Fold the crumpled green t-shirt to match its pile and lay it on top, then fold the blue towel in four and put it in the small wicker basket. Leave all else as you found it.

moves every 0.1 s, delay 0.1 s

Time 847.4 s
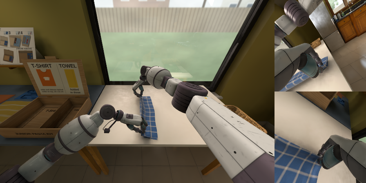C535 R506634426529596498404529506000t522551651i530568654m506564652e554560326 L505633332540592501408540500000t521451651i528432654m506434652e378619263 E500535

R496503500
L499501500
hold
hold
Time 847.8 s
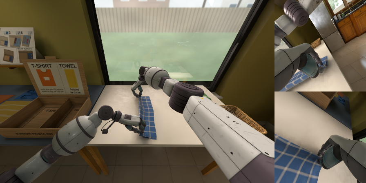C535 R505634426529596498405529506000t522551651i530568654m506564652e553560326 L504634332540591501409540499000t521451651i528432654m506434652e377620262 E500535

hold
R498500500 L499500500t503480493i501516494
R497501500t501508496i499495497m500504500 L497500500t502491496i501506497m500497500
R496501500t500486501i500513500m500514501 L496500500t501511500i501489500m500486501
R496500500t499471502i500519500m499529502 L495500500t500525502i500477501m500481502
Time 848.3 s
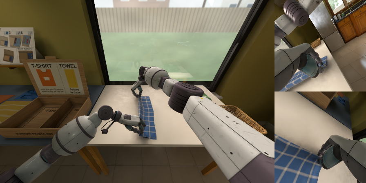C535 R505635426529596498405529506000t522551651i530569654m506565652e552560326 L503634332540592501408540499000t522451652i530432654m506433653e376619262 E500535

R495500500t500467503i500527501 L495500500t500528502i500478501m500477502
R494500500t499479501m500518501 L495500500t499519501i500483500
R493500500t500492500i500510500 L494501500t499510501i500493500
R493500501i500502500m500503500 L492501500t499507501
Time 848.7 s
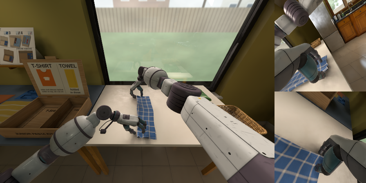C535 R502635426529596498404529506054t521520653i530596654m506594654e549560326 L501633332540592501408540499045t522473652i530408654m506408655e375619261 E500535

R491499501 L490501500t500508501
R489498500500500501500 L490500500e492495496
R490498500 L490500500t500507501e492495497
R493497500500500501500 L492499500t500506501e494496497
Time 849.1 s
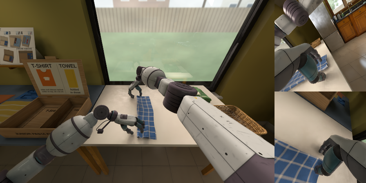C535 R498634426528596498404528506056t521520653i530596654m506596654e545560326 L497633332540592501408540499050t522477653i530406655m506407655e372617260 E500535

R494495500500500503500 L494496500500500501500
R496490500501500505500 L495492501500500503500t500504500
R498486500501500506500e520496503 L497485501499500504500t500499500
R500480500500500507500 L499480500499500505500t500496500
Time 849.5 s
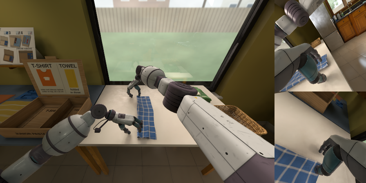C535 R496632426524597499403525506056t521520653i530596654m506596654e547559326 L495631332538592501408538499055t521482654i530406655m506407655e371615260 E500535

R499475500500500507500 L499476499500500505500
R500475500500500506500 L499475500500500505500
R500484500500500504500 L500483500
R500495500
